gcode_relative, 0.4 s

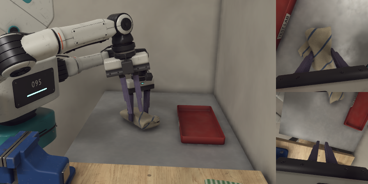R 508 20 185, 15 8 -98, 87 45 17, 22. L 405 311 33, -1 0 -100, -54 -84 0, 67. Base. Camera 829 -768 505, -35 89 -30, 93 37 0

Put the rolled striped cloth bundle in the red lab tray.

T2 G91 G1 X37.5 Y13.6 Z48.4 A0.8 B-1.4 C-9.3 S58.3
